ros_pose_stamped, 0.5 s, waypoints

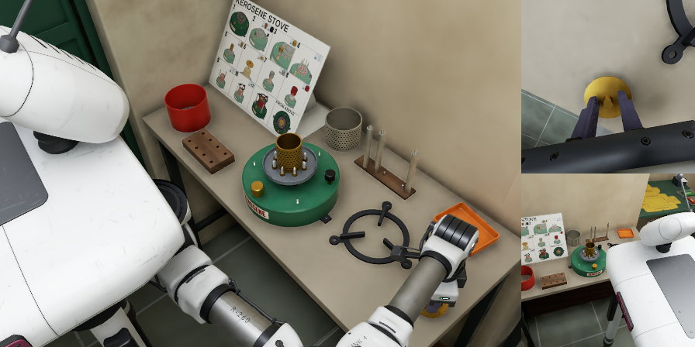R 668 -291 822, 0 0 -100, 67 74 0, 29. Base. Camera 152 -546 1773, 34 59 -73, 82 -56 -8
pose: {position: {x: 0.6677, y: -0.2912, z: 0.8216}, orientation: {x: -0.358, y: -0.934, z: 0.000, w: 0.002}}
gripper: {position: 0.0293}
base: {forward: 0.0000, left: 0.0000, turn_left: 0.000}

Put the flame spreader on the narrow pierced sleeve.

pose: {position: {x: 0.6677, y: -0.2912, z: 0.8286}, orientation: {x: -0.353, y: -0.936, z: 0.001, w: 0.001}}
gripper: {position: 0.0093}
base: {forward: -0.0002, left: 0.0002, turn_left: 0.000}
